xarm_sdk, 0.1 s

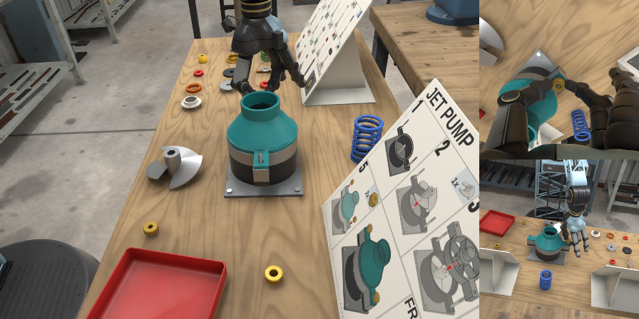R 861 36 124, 0 0 -100, 81 59 0, 20, tips 0 -24 175, 30 98 174, 0 20 176, -30 102 174. Base. Camera 775 -712 536, 2 78 -62, 99 -10 -9
arm.set_servo_cartesian([861.2, 36.2, 124.4, -179.7, 0.0, 125.9])
arm.set_gripper_position(113)
arm.move_thumb(0.0, -23.7, 174.6)
arm.move_index(30.3, 98.1, 174.1)
arm.move_middle(0.0, 19.8, 176.4)
arm.move_ring(-30.3, 102.3, 173.8)
base.move(0.0, 0.0, 0.0)

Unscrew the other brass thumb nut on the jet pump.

arm.set_servo_cartesian([862.7, 34.8, 124.1, -179.7, -0.4, 137.8])
arm.set_gripper_position(36)
arm.move_thumb(0.0, -20.3, 173.6)
arm.move_index(30.3, 99.7, 173.5)
arm.move_middle(0.0, 14.8, 174.9)
arm.move_ring(-30.3, 103.9, 173.3)
base.move(0.1, 0.0, 0.0)
